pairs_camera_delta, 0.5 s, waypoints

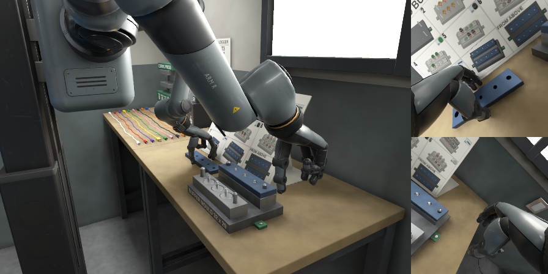R 181 87 572, 3 95 30, 86 -17 49, 60, tips 16 8 124, 27 85 124, 6 85 125, -13 40 66. L -11 76 1033, 7 94 32, -88 21 -42, 58, tips 17 -10 124, 27 -86 125, 6 -83 124, -13 -41 66. Base. Camera 409, -3 -95 -30

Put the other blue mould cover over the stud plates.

R: position x=+0 y=+0 z=+0 grip=-1 thumb thumb_x=+0 thumb_y=+0 thumb_z=+0 index index_x=+0 index_y=+0 index_z=+0 middle middle_x=+0 middle_y=+0 middle_z=+0 ring ring_x=+0 ring_y=+0 ring_z=+0 | L: position x=+0 y=+10 z=+3 grip=+1 thumb thumb_x=+0 thumb_y=+1 thumb_z=+0 index index_x=+0 index_y=+1 index_z=+0 middle middle_x=+0 middle_y=-2 middle_z=+0 ring ring_x=+0 ring_y=+0 ring_z=+0
